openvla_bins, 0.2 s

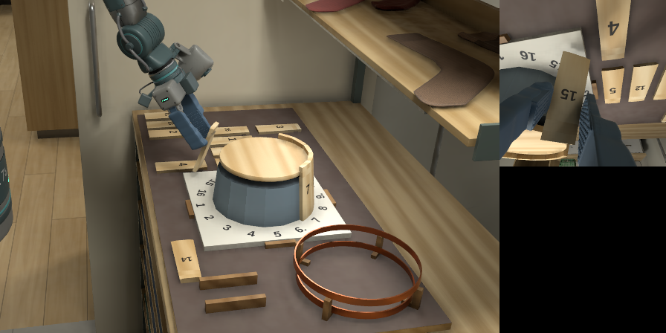R -97 -72 1383, 49 77 41, 21 -56 80, 37. Base. Camera 701, 5 -89 -46

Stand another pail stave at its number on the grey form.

135 134 120 116 154 121 77 128 128 128
